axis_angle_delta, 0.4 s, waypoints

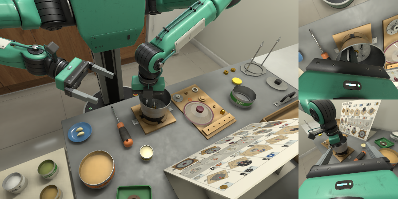R 507 -168 183, 63 73 -26, 76 -65 0, 110. L 537 -20 63, 0 0 -100, 45 89 0, 7. Base. Camera 906 -230 550, -58 35 -74, 46 89 6

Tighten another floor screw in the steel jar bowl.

right position: 0.0 0.0 0.0
left position: 0.0 0.0 -0.1; rotation: 0.00 0.00 -1.00 52.9; gripper: 0.0
base: 0.0 0.0 0.0
